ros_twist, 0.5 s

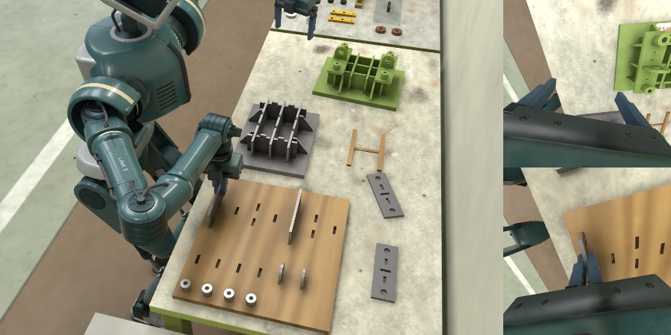R 296 -175 900, 0 0 -100, 100 0 0, 6. L 360 440 1019, -1 1 -100, 93 -36 -1, 110. Base. Camera 589 -1012 1875, -17 68 -71, 97 25 0

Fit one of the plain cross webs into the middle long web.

right_twist: {linear: {x: 0.012, y: 0.028, z: 0.147}, angular: {x: 0.01, y: 0.00, z: -0.15}}
right_gripper: {position: 0.000}
left_twist: {linear: {x: 0.000, y: 0.000, z: 0.000}, angular: {x: 0.00, y: 0.00, z: 0.00}}
left_gripper: {position: 0.110}
cmd_vel: {linear: {x: 0.000, y: 0.000}, angular: {z: 0.000}}
